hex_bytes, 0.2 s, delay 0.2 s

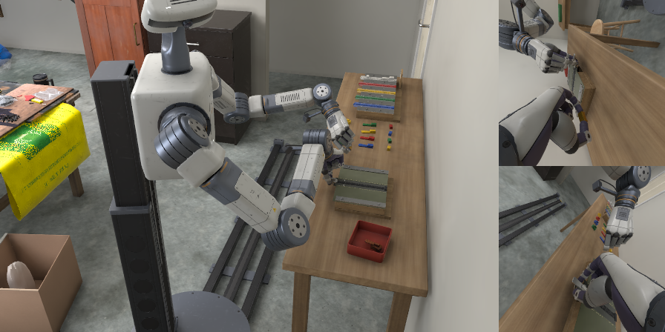R 250 878 1306, 24 97 -7, 29 0 96, 6, tips 15 32 125, 15 61 126, 7 45 64, -10 43 57, -22 42 52. L 348 864 1465, 68 70 -20, 29 0 96, 8, tips 18 -30 107, 19 -62 109, 7 -45 63, -10 -43 56, -22 -42 50. Base. Camera 925, -1 54 84, 100 1 0

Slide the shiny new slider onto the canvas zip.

7F9802802800800800FFF800800800800800800800800800800800800800800800800800800800800800FFF800800800800800800800800800800800800800800800800800800
